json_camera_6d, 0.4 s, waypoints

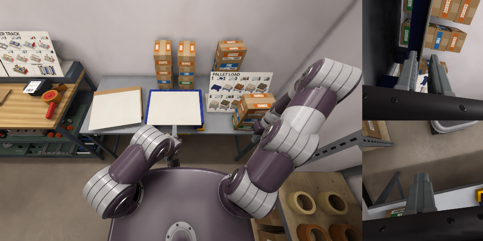R 383 101 771, -12 66 75, -99 -8 -8, 0. L -41 51 953, 0 -85 53, 0 -53 -85, 21. Base. Head 0 58. Camera 940, 0 -53 -85
{"right": {"position": [0.383, 0.101, 0.771], "rotation": [-0.007, 0.750, -0.662, -0.993, -0.082, -0.083], "gripper": 0.000}, "left": {"position": [-0.041, 0.051, 0.953], "rotation": [-1.000, -0.001, -0.002, 0.002, -0.528, -0.849], "gripper": 0.021}, "base": [0.000, 0.000, 0.000], "head": [-0.001, 1.013]}

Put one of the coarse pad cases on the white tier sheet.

{"right": {"position": [0.383, 0.101, 0.771], "rotation": [-0.007, 0.750, -0.662, -0.993, -0.082, -0.082], "gripper": 0.000}, "left": {"position": [-0.041, 0.057, 0.948], "rotation": [-1.000, 0.001, -0.003, 0.002, -0.526, -0.850], "gripper": 0.021}, "base": [0.000, 0.000, 0.000], "head": [-0.003, 1.013]}
